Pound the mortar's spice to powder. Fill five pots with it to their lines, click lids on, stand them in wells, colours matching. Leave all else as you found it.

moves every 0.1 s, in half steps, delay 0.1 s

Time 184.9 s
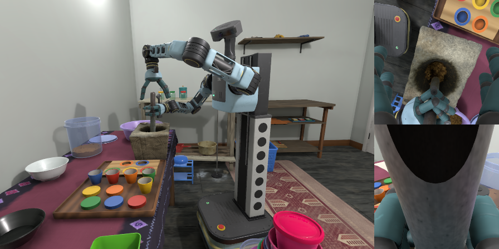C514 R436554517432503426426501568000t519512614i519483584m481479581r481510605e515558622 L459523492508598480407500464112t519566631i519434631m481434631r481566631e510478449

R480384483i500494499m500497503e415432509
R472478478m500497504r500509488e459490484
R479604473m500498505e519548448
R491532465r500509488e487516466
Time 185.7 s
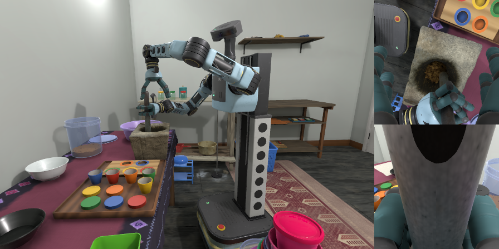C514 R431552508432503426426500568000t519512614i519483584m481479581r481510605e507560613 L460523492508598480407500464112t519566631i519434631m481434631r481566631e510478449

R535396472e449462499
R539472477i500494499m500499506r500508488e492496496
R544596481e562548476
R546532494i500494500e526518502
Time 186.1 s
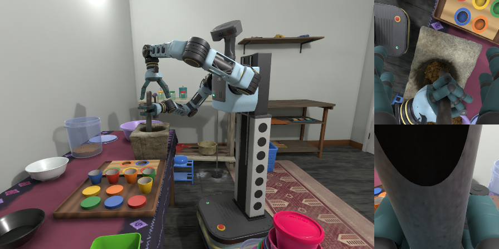C514 R436553503432504427427500568000t519512614i519483584m481480581r481510604e509562611 L459523492508598480407500464112t519566631i519434631m481434631r481566631e510478449

R548394506i500495501m500498505e461458527
R541472516i500494499r500508488e503486530
R542598520i500494500e575532510
R532530528i500495501m500498504e529500533
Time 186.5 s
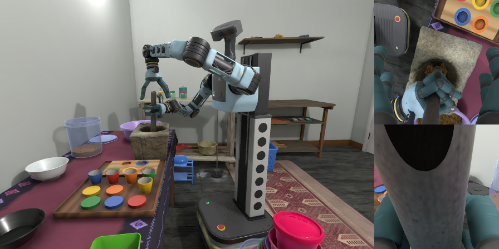C514 R442553505432504427427500568000t519512614i519483584m481480581r481511604e513563613 L459523492508598481407500464112t519566631i519434631m481434631r481566631e510478449

R526392534i500496501m500497504e453438551
R513464540e490466547
R510602539m500497503e566520516
R501556535e531496530
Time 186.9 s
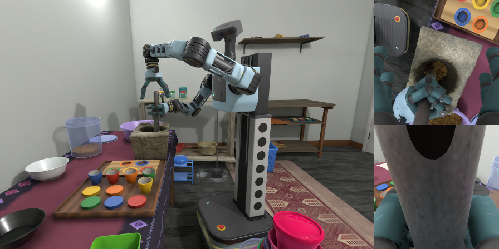C514 R444552511432503427426501568000t519512614i519483584m481480581r481510604e516561619 L459523492508598481407500464112t519566631i519434631m481434631r481566631e510478449

R494394533m500496503e436420550
R481432533r500509488e446436547
R474584529e530514501
R477604520r500508488e532524496
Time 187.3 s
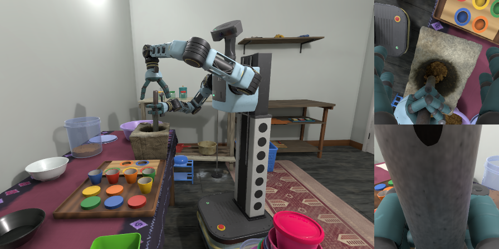C514 R441549516432503426426501568000t519512614i519483584m481479581r481510604e514557623 L459523492508598480407500464112t519566631i519434631m481434631r481566631e510478449

R478456509e451452518
R476386504i500494499m500497503r500509488e408412534
R462510500m500497504r500509488e468488493
R468610493m500498504r500509488e517538463
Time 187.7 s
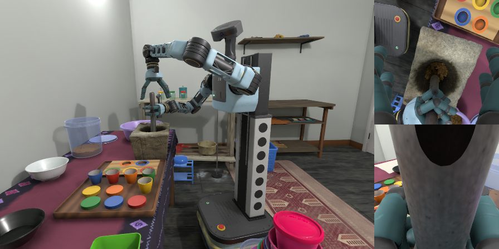C514 R435546517432503427427501568000t519512614i519483584m481479581r481509605e510553624 L459523492508598480407500464112t519566631i519434631m481434631r481566631e510478449

R477512480i500495501m500498505e471494482
R488352475i500494500m500499506e405420505
R496322480506500500500i500494499e402408515
R506376487508498498500e435432513
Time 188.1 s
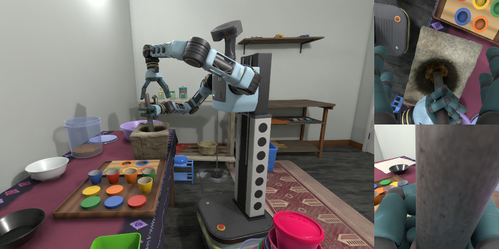C514 R431538514432503427427501568000t519512614i519483584m481479581r481510605e503550621 L459523492508598480407500464112t519566631i519434631m481434631r481566631e510478449

R511450496i500495500m500499506e473466507
Ri500495501e486482502
Ri500496501e490488503
Re490488503
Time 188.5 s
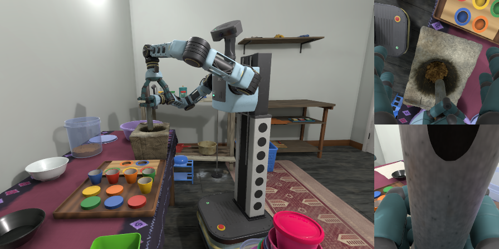C514 R432533513433504426426500567000t519512614i519483584m481480581r481510604e500548622 L460523492507598480407500464112t519566631i519434631m481434631r481566631e510478449

Re490488503
Rm500498505e490488503
R506496498e490488503
R499580490e522536484
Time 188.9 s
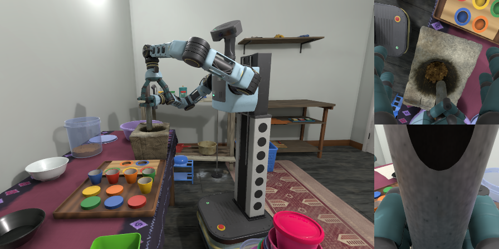C514 R432533513433504426426500567000t519512614i519483584m481480581r481510604e501548622 L460523492508598480407500464112t519566631i519434631m481434631r481566631e510478449

R487712479503502497500e577608439
R494670468m500498504e553586443
R509472463e466486479
R523424461505500496500i500495501m500497504e446462496
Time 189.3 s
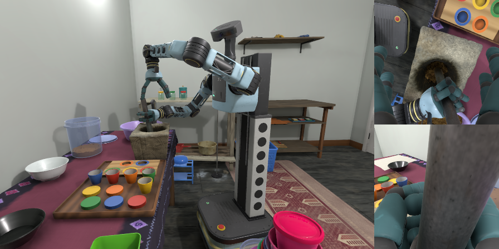C514 R430553509432504427427500568000t519512614i519483584m481480581r481510604e507559615 L459523492508598480407500464112t519566631i519434631m481434631r481566631e510478449

R525558460504500499500i500494499r500508488e521534462
R534592468e538546469
R538438481i500495501m500497503e470478499
R543416490503500497500i500494499m500498505e462464519
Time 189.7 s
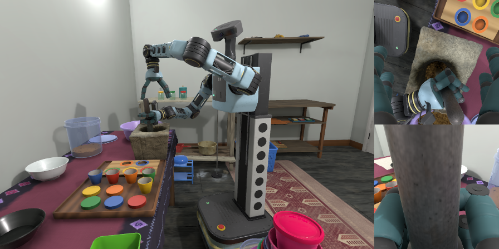C514 R434554504432505427427500568000t519512614i519483584m481480580r481510604e507561611 L460522492507598480407500464112t519566631i519434631m481434631r481566631e510478449

R544554492r500508488e548532493
R549590501m500498505e561540501
R545434515i500495501e482470529
R540412525i500496501e467452548
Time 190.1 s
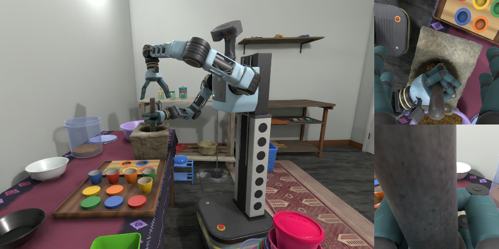C514 R441554504432505427427500568000t519512614i519483584m481480581r481510604e511562612 L460522492507598480407500464112t519566631i519434631m481434631r481566631e510478449

R530544528e548510525
R527602533m500498504e569524524
R514450537m500497504e482456548
R507402542e451430558
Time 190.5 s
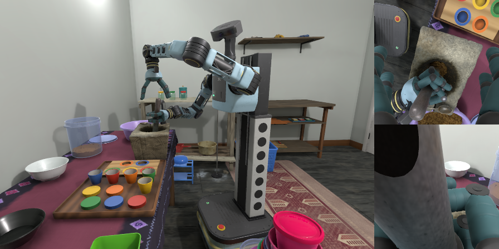C514 R445554509432505427427500568000t519512614i519483584m481480581r481510604e515561618 L460522492507598481407500464112t519566631i519434631m481434631r481566631e510478449

R494530540e524492528
R493612536e562526509
R488496529m500497503e490470528
R483380524m500497503e420408547
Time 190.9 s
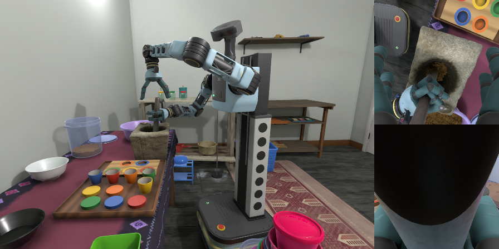C514 R443554514433503426426500568000t519512614i519483584m481479582r481509606e516559622 L460522492507598481407500464112t519566631i519434631m481434631r481566631e510478449

R469474522r500509488e464462524
R468610519m500497503r500509488e539538477
R472564505e510522486
R475396495e431442508
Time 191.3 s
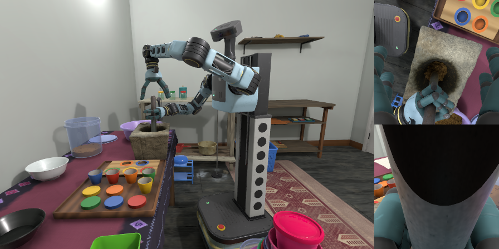C514 R437555517432503426426501568000t519512614i519483584m481479582r481510606e515558622 L460522492507598480407500464112t519566631i519434631m481434631r481566631e510478449

R472428486i500494499r500509488e436458504
R469578481e509536455
R481592473r500509488e511542456
R491430467i500495501e441464485
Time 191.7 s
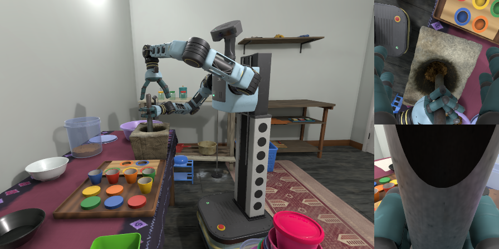C514 R431556515432504426426501568000t519512614i519483584m481479581r481510605e511559618 L460523492507598480407500464112t519566631i519434631m481434631r481566631e510478449

R500412462i500494499e432458492
R499556458e509536451
R514592460e525548454
R522440465i500495501e462478485
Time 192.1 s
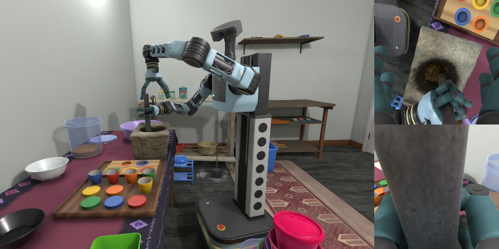C514 R430556508432505427427500568000t519512614i519483584m481479581r481510605e508560613 L460523492507598480407500464112t519566631i519434631m481434631r481566631e510478449

R534414470i500494499m500497504r500509488e454466502
R534554470m500498505e536538469
R544590480e552548479
R544436492i500495501e478480509
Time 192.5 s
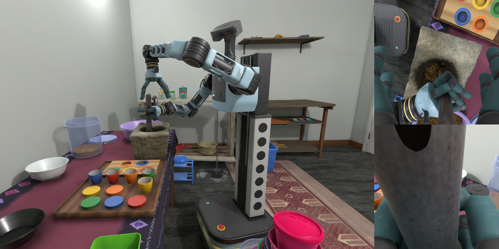C514 R435556503432505427426500568000t519512614i519483584m481480581r481510604e510563610 L460523492508598480407500464112t519566631i519434631m481434631r481566631e510478449

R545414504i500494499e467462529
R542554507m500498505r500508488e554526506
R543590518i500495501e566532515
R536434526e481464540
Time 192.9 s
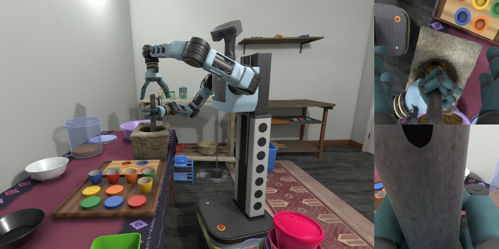C514 R441555504432504427426500568000t519512614i519483584m481480581r481510604e513564612 L460523492508598480407500464112t519566631i519434631m481434631r481566631e510478449

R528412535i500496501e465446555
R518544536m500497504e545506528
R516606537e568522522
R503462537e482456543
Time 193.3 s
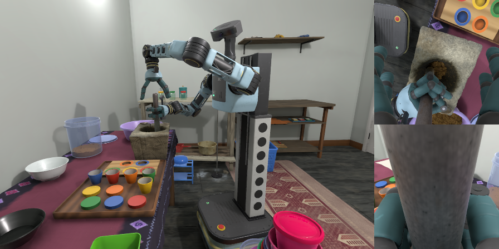C514 R444555510432504426426500568000t519512614i519483584m481480581r481510605e517562618 L460523492508598481407500464112t519566631i519434631m481434631r481566631e510478449

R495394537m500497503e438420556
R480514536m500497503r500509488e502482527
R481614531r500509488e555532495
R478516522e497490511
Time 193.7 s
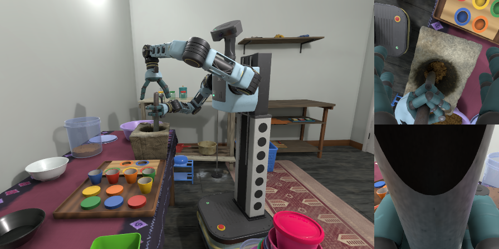C514 R441553515432503426426500568000t519512614i519483584m481479582r481510605e516559622 L459523492508598480407500464112t519566631i519434631m481434631r481566631e510478449

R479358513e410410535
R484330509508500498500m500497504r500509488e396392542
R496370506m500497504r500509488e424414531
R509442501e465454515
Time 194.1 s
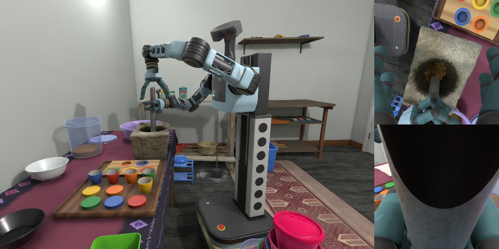C514 R437536517432504427427500568000t519512614i519483584m481479581r481510606e506548626 L459523492508598480407500464112t519566631i519434631m481434631r481566631e510478449

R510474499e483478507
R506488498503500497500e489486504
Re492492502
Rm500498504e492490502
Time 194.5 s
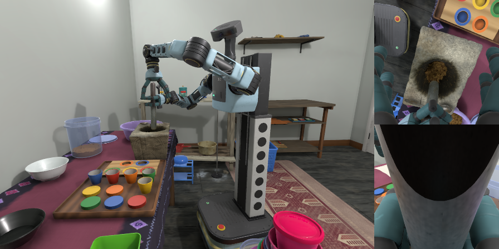C514 R438533517432504426426500568000t519512614i519483584m481479581r481510606e505547627 L460523492507598480407500464112t519566631i519434631m481434631r481566631e510478449

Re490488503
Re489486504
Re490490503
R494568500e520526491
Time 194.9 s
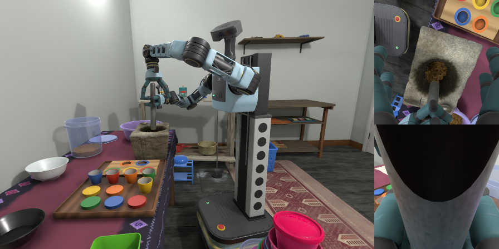C514 R438533517432504426426500568000t519512614i519483584m481479581r481510606e505547627 L460523492508598480407500464112t519566631i519434631m481434631r481566631e510478449

R477700499503500497500e578596456
R473692496e565586454
R477520488e477494488
R485388480i500495501e418436507
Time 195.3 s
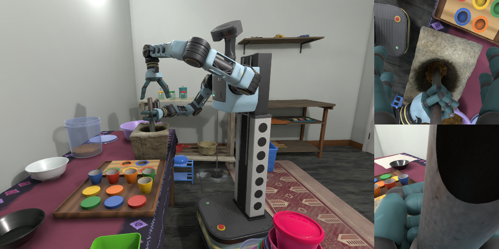C514 R434554517433504426426501567000t519512614i519483584m481479581r481510606e513558621 L460522492507598480407500464112t519566631i519434631m481434631r481566631e510478449

R480496471i500494499e469500474
R486606464e522554445
R498516461i500495501e481512466
R511396461m500497504r500509488e434456490
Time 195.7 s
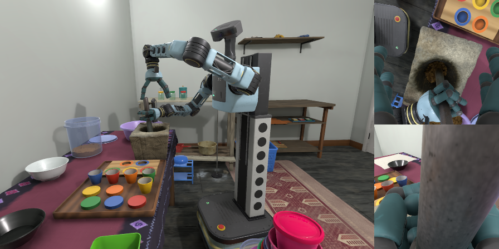C514 R430555512433504426426500568000t519512614i519483584m481480581r481510605e509560616 L460523492507598480407500464112t519566631i519434631m481434631r481566631e510478449

R514488460i500494499e480502477
R521594462m500497503e538550454
R530510469i500494500e500514479
R539394479m500497504e451460505
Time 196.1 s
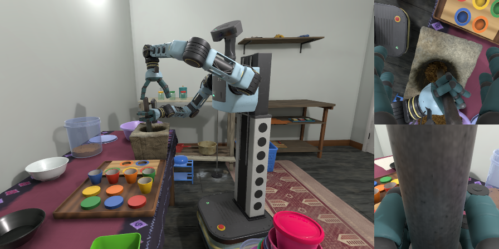C514 R433555505432505427426500568000t519512614i519483584m481480581r481510605e508562611 L460522492507598480407500464112t519566631i519434631m481434631r481566631e510478449

R541488483i500494499m500498505r500509488e504502499
R547600489e566546483
R547514502i500495501m500498505e520508510
R547396514e461454536
